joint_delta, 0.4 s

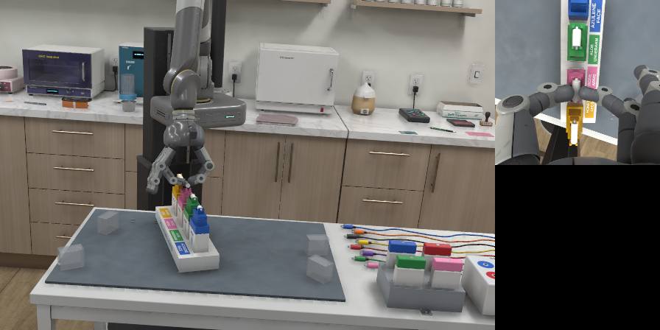R joints 27 20 -5 135 34 13 34, 457 -209 165, 29 -7 -96, -25 -97 -1, 5, tips 0 -17 157, 30 94 176, 0 11 159, -30 94 176. Torso joints 891. Base. Camera 1775 -869 697, -80 52 -30, 53 85 6

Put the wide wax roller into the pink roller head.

R428517431477439546551495t500503499i500501500m500495498r500500500 B500500500
